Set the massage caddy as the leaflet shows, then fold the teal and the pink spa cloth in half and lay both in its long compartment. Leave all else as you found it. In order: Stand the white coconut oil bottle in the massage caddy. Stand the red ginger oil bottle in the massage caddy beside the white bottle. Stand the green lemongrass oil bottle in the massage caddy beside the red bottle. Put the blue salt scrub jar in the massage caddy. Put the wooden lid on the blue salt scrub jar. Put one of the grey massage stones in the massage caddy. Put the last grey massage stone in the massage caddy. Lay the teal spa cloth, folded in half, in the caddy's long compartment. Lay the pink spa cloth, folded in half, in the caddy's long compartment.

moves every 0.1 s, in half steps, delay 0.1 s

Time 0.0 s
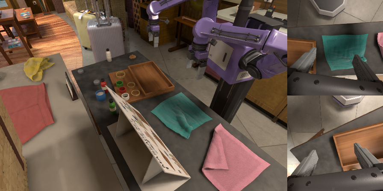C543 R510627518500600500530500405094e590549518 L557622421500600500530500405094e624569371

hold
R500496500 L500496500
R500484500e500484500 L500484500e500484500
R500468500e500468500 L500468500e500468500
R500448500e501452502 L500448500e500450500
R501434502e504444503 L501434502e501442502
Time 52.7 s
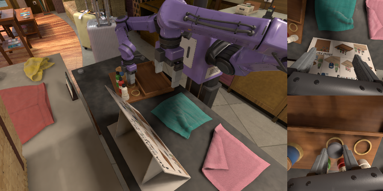C543 R472658453500600500559500420039e459598535 L516594372500600500549500413094e590549334

hold
R500512500
R500526500e503518501
R500534500
R498532501
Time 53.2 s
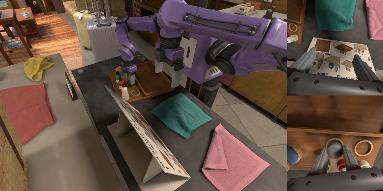C543 R472660453501600500559500420039e459599535 L516594372500600500549500413094e590549334

R498520501
R501512502
hold
hold
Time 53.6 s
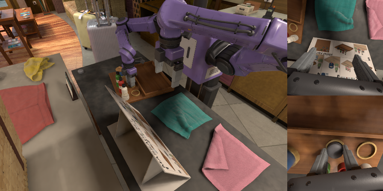C543 R472664453501600500559500420039e460601535 L516594372500600500549500413094e590549334

hold
R500502500500498500517
hold
hold
hold
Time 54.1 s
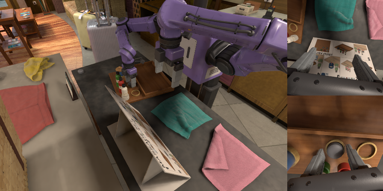C543 R472664453500600500560500420056e460602535 L516594372500600500549500413094e590549334

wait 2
R500478500
R500454500
R500414500
R500382500e494452501
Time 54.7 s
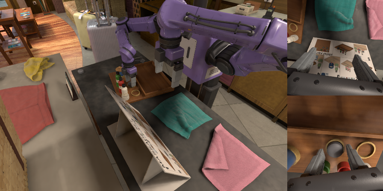C543 R472662453500600500560500420056e459600535 L516594372500600500549500413094e590549334

R498360501e494444501
R491354504e496440502 Le500500500
R467368518e505444515
R437394530500500500503e516458530 Le500496500
